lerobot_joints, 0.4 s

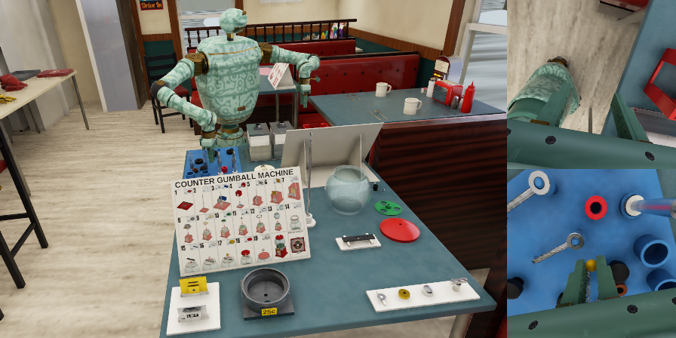R joints 76 64 -91 91 -124 81 -40, 476 -401 55, 1 1 -100, 71 -70 0, 14. L joints 74 60 -70 122 118 -117 -20, 413 265 179, 0 0 -100, 87 -49 0, 56. Torso joints 302. Base. Camera 1827 -1095 778, -73 51 -46, 59 81 -4
{"right_j1.pos": 76.1, "right_j2.pos": 63.8, "right_j3.pos": -90.6, "right_j4.pos": 91.0, "right_j5.pos": -123.9, "right_j6.pos": 81.3, "right_j7.pos": -39.5, "right_grip.pos": 13, "left_j1.pos": 74.3, "left_j2.pos": 59.8, "left_j3.pos": -70.1, "left_j4.pos": 122.1, "left_j5.pos": 118.2, "left_j6.pos": -117.2, "left_j7.pos": -20.3, "left_grip.pos": 51, "t1.pos": 301.6, "forward.pos": 0.0, "left.pos": 0.0, "turn_left.pos": 0.0}

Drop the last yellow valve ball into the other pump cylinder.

{"right_j1.pos": 87.8, "right_j2.pos": 65.6, "right_j3.pos": -88.8, "right_j4.pos": 102.0, "right_j5.pos": -126.0, "right_j6.pos": 98.2, "right_j7.pos": -38.8, "right_grip.pos": 0, "left_j1.pos": 74.3, "left_j2.pos": 59.8, "left_j3.pos": -70.1, "left_j4.pos": 122.0, "left_j5.pos": 118.2, "left_j6.pos": -117.2, "left_j7.pos": -20.3, "left_grip.pos": 51, "t1.pos": 301.6, "forward.pos": 0.0, "left.pos": 0.0, "turn_left.pos": 0.0}
